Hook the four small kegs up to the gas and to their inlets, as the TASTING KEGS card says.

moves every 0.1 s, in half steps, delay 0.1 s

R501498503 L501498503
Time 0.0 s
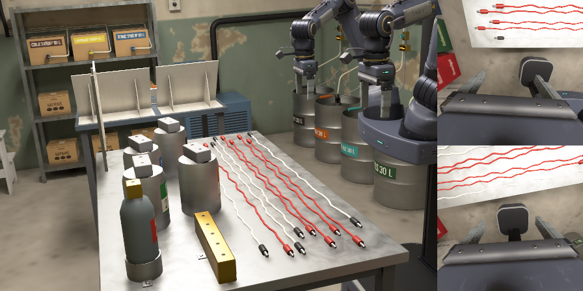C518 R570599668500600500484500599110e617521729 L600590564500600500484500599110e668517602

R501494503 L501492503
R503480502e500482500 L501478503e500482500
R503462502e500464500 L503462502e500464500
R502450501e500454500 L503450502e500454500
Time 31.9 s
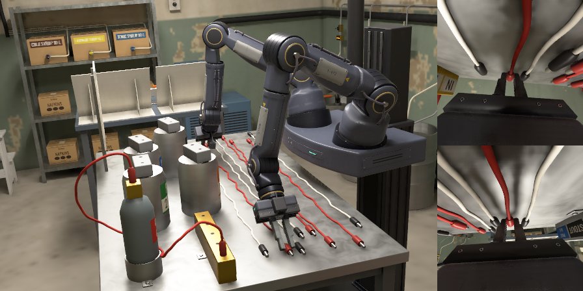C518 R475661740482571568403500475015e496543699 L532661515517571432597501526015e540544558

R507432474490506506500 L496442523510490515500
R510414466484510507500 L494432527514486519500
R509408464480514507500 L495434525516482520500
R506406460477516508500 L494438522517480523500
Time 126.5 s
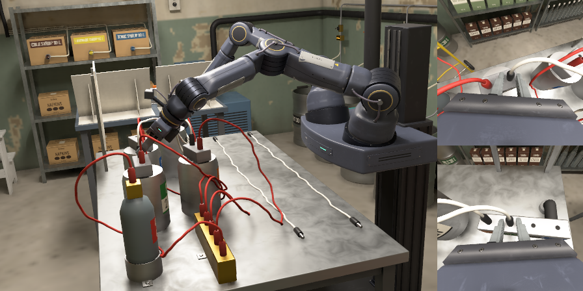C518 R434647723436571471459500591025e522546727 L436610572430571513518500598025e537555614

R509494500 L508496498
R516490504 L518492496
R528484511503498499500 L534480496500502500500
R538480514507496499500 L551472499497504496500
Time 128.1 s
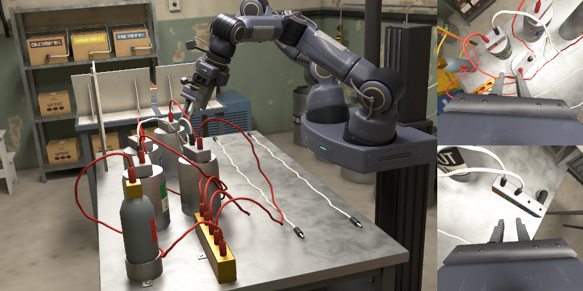C518 R458629730459591492427472562025e534522710 L482582573460592501542517589025e555536633

R538486469529480489500 L575538448479516472500
R539486467529480489500 L575536448479516472500
R538486469529478489500 L574534450478516474500
R536486468530478487500 L574536450478516474500
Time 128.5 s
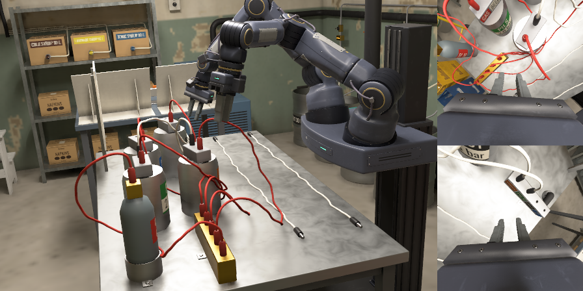C518 R465626724466594506416468544025e537517696 L497590563479597490556520580025e554538634

R536486468529480489500 L573534452478514474500
R536484468529480489500 L571530451480514475500
R538484469529478489500 L570526452480514475500
R535484469529478489500 L568524453481514476500e486532508
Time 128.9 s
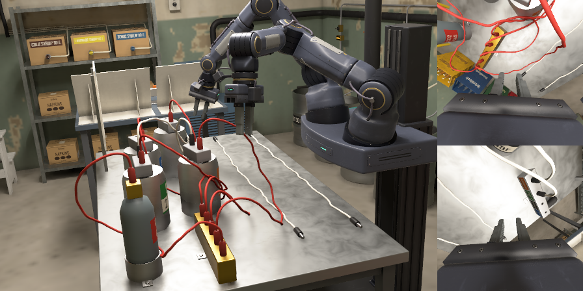C518 R473624717472594521408468523025e541515680 L512597553495597477568521570025e552543636

R538484469529478489500 L568524456481514476500
R536484468529480489500 L566524457481512476500
R535482469529480489500 L566522457480512478500
R535482469529480489500 L566522457482514479500
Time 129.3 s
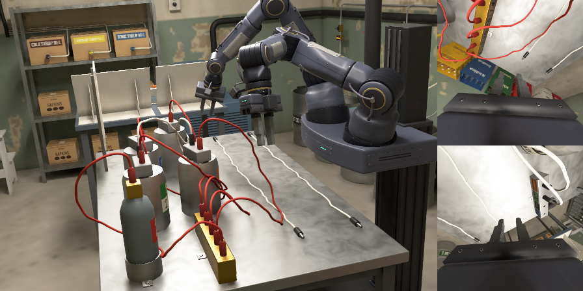C518 R480620711475590536404473502025e548515664 L526602543508593464578517560025e550549638

R535484469527480488500 L566520459483514477500
R534484468527478488500e544526426 L565520458481514476500e482560508
R535482471529478489500e547528428 L563520457480514478500e475582507
R534482468529480489500 L563522457480512478500e478580502
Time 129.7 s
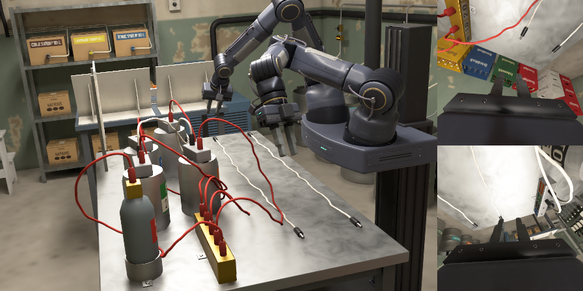C518 R487617704476583550403483482025e556519648 L539607534518585450586510550025e547557639

R533482470529482489500 L562518459482512479500e482576499
R528484474524482490500 L556516465485512482500e486574497
R521488482517486494500 L542512473487508486500e490564494
R516492488512492495500 L528506483491506491500e494546499
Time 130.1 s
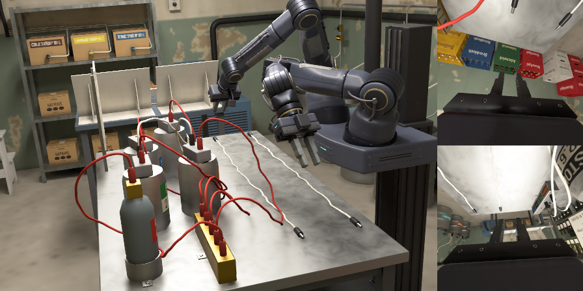C518 R493613698474574562406495466025e567524636 L551611525525575438591503541025e543573639

R508496493506496497500 L514502492496504495500e497526501
hold
hold
hold
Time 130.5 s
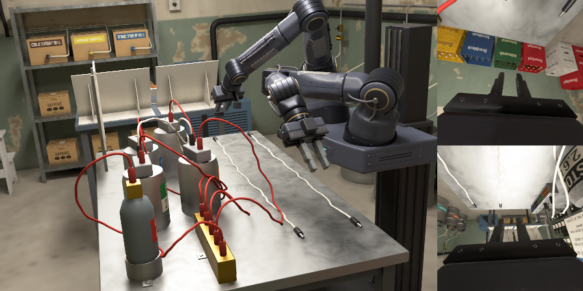C518 R495612696473571565408500462025e570526633 L555612523527571435592500538025e543579639

L502500501
hold
L502500501
R503500502 L501502503
hold
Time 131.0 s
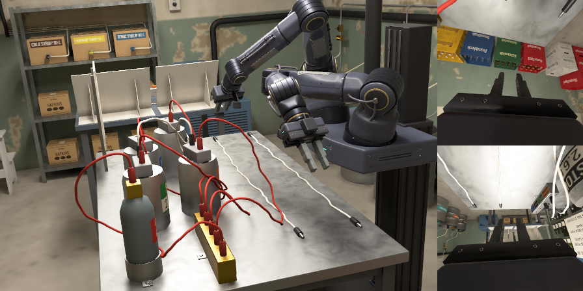C518 R495612696473571565408500462025e570526634 L555613523527571435592500538025e543579639

hold
hold
B500498499
B499490495
R501500503 B496475488
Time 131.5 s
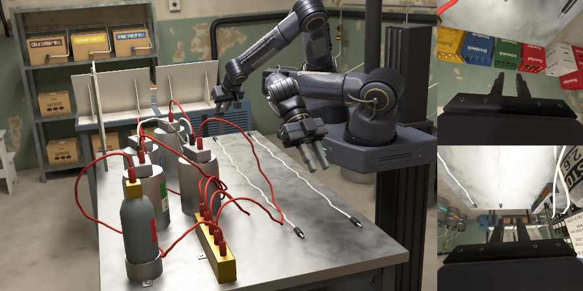C518 R495612696473571565407500462025e570526634 L555613523527571435592500538025e543579639

B493460480
B491450475
B490443472
B490442472
